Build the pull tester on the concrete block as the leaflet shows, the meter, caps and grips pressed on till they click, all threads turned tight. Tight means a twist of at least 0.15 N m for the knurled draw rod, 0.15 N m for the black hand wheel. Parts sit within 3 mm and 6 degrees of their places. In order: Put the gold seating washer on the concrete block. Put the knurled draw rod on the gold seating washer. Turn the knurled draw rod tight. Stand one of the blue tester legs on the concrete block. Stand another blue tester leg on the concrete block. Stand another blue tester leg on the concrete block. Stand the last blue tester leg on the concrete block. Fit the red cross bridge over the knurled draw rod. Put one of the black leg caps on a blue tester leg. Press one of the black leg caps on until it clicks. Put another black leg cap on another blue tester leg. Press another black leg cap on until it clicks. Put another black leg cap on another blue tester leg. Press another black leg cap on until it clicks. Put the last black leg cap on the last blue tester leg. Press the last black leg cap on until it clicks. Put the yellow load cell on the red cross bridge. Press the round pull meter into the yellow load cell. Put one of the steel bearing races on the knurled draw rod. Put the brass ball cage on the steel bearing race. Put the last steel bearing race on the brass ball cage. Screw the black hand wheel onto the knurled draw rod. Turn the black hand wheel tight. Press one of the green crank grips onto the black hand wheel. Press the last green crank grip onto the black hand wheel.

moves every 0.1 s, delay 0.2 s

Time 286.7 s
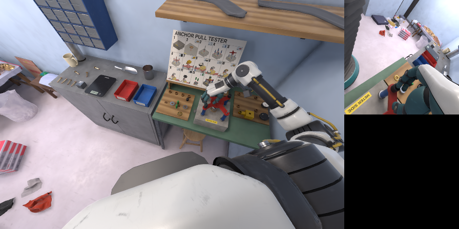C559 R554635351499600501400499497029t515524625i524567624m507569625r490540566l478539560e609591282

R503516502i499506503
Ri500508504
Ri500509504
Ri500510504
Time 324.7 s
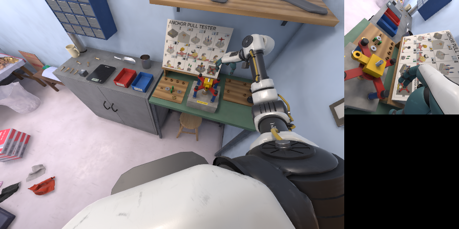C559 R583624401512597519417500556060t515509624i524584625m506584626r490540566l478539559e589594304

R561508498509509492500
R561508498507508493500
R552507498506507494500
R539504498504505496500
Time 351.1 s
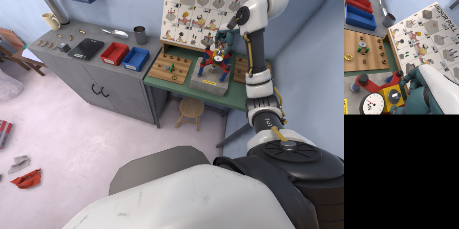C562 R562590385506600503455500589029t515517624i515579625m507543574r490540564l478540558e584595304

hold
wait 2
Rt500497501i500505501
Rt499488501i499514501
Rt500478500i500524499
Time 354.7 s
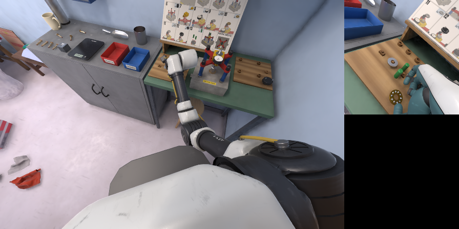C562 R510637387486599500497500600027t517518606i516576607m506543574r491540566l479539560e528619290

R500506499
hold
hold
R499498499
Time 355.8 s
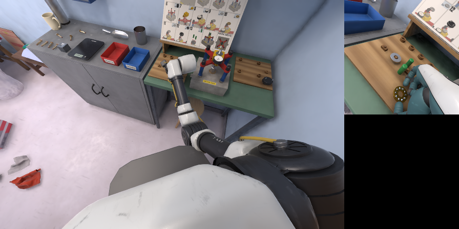C562 R510642387486599500497500600021t517521606i517572607m506543574r491540566l479539560e528620288

Rt500501500i500495500
Rt501503500i501495500
R499499499t500501500i500499500
R499500499t500503499i500498499m500500498r500500498l500500498
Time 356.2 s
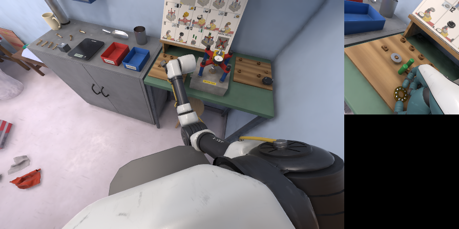C562 R509642387486599500497500600018t517523606i517567608m506543574r491540566l479539560e528620288

Ri500497498m500500497r500500497l501500497
Rt500504499i501495499m500500497
Rm500500497r500500497l501501497
Rm500500497r499500497
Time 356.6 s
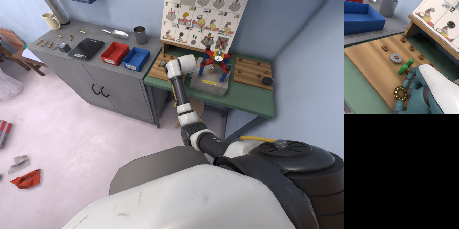C562 R509642387486599500497500600017t517524606i517568608m506543572r491540563l479539558e528620288

Ri501495498m500500497l500500498
R500498499m500500497r500500497l500500498
R500493499
R501482499m500500497r500501498l500501498
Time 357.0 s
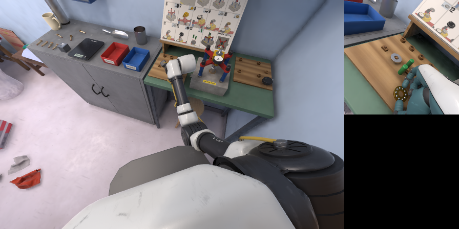C562 R509642387486599500497500600016t517524607i517568608m506544568r490540560l479540555e528620288

R502466499t500504498i500495498m500501498
R508451499500498501500m500501498
R518439498500496501500r500501499l500501499
R530436497500494501500
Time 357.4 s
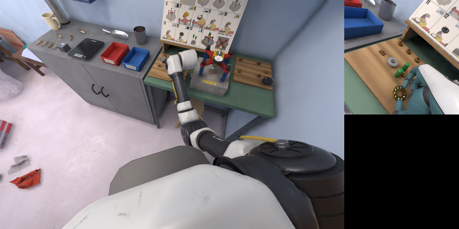C562 R510634387486599500497500600016t517525607i517567608m506544565r490541558l478541553e527619289

R538439496499492502500r500501499
R545444496499490502500
R549448495499489501500t500502499
R553453494500489500500
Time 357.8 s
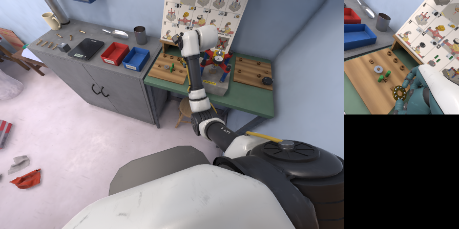C562 R522611386484599498488500599016t517525607i517567608m506545565r490542557l478542552e537614300

R556459495500488500500t500503498
R560467497500488499500r500500501
R561476500500489499500
R552488502500492499500t500502499
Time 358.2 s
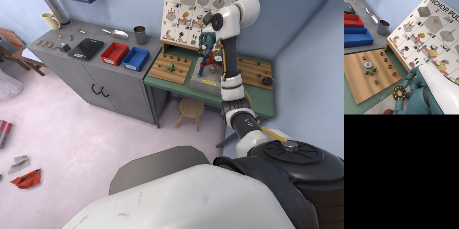C562 R543594384485599496473500596016t517525607i517567608m506545565r490542557l478542552e565603307

R536498502500495500500i501495499m500500501l501499501
R519504501500497500500
hold
Rt500501499i501496498m500500501r500500501l500500501
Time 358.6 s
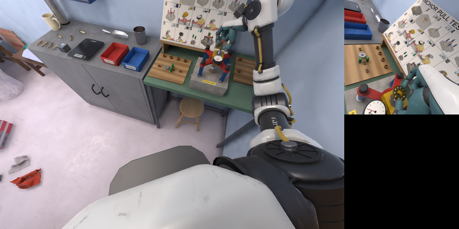C562 R561591385486599494463501593016t517525607i517567608m506545565r490542558l479541553e588591304

R499498499501500500500m500499502
Rr500500502l500500501
hold
hold
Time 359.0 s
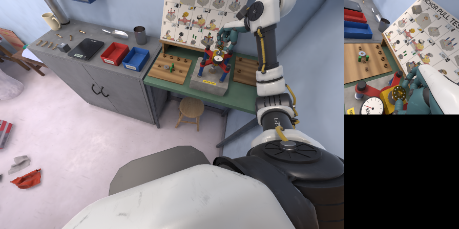C562 R562591386487599494463500593015t517525607i518567608m506544567r490542559l478541554e591591303

R499499498501500497500
R499499498503500494500
R499502498
R499505499
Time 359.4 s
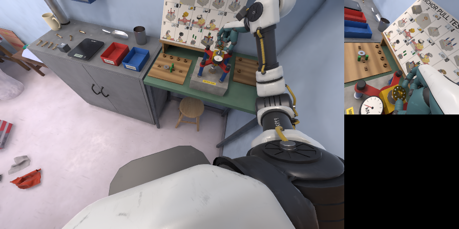C562 R563591385489599495463500593015t517525607i518567608m506544567r490542560l478541554e591591303

R499507499500500499500
R499507499
R499506499
R499506499
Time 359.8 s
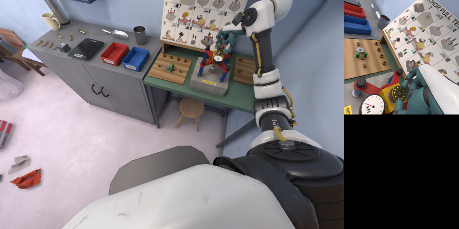C562 R563594386492600497463500593015t517525607i518567608m506544567r490542560l478541554e590593302

R499505499
R499504499
hold
hold
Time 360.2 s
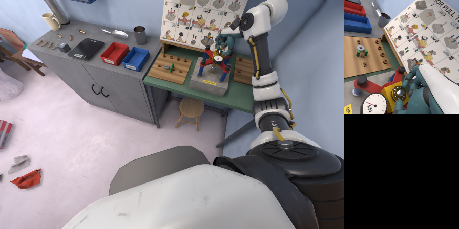C562 R563597386492600497463500593015t517525607i518566608m506544567r490542560l478541554e590594301

hold
Rt500501499i500498499
Rt500500501i500499500
Rt500498500i500502500
Rt500495500i500505500
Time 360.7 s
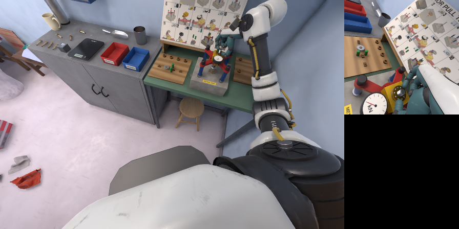C562 R563597386492600497463500593015t517525607i518567608m506544567r490542560l478541554e590594301

Rt499491500i499511500m500500502r500499501l500500501
Rt499494500i499508500m500500504r500500502l500499503
Ri499505500m500500505r500500502l500499504
Rm500500504r500500502l501498503
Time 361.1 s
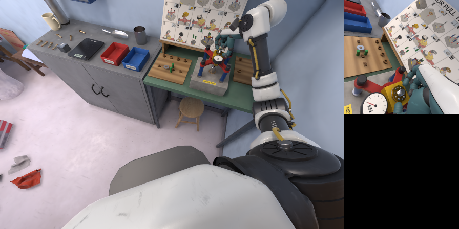C562 R563598386492600497463500593026t517518607i517574608m506543568r490541561l478541555e590594301

R497494498t500500499m500500503r500500502l501499502
R493486497l500500502
R479481499501500498500r500500502
R459482503502500496500l500500501
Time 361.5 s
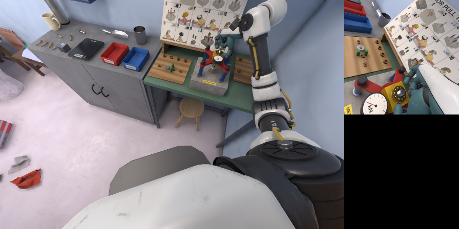C562 R562597385492600497463500593028t516517607i517577608m506543573r490541563l479539558e590594301

R442491509503501494500
R435500516503501493500r500499501
R435509521502501492500
R436516524502501492500
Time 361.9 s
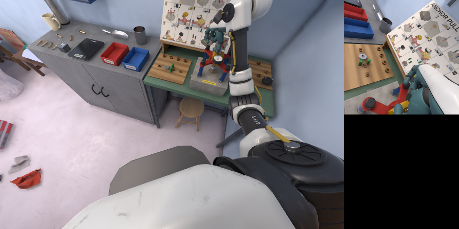C562 R547592388497600500464499593028t516517607i516577608m506543574r490541565l479539560e571598309

R437522526503502492500
R439528526503502492500
R441533524503503493500
R444539521503503494500
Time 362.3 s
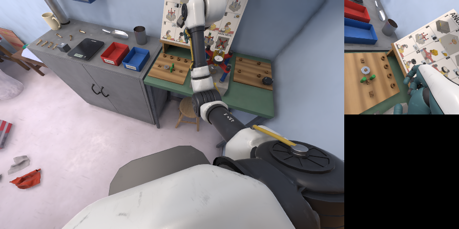C562 R523599398507600502465500594028t516517607i516577608m506543574r490540566l479539560e537599313

R450547517503504495500
R460556512502503496500
R472559507502503498500
R485552502
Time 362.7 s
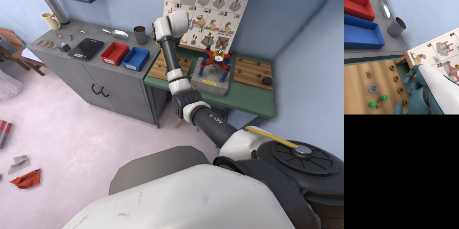C562 R503615406515599504469501595028t516517607i516577608m506543574r490540566l479539560e518597310

R494538500501501500500
R499519499
R500505499
hold
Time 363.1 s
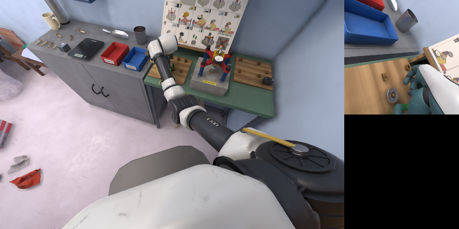C562 R497634407517598504471501596028t516517607i516577608m506543574r490540566l479539560e515599306

hold
R500505499
R500512499
R500516498
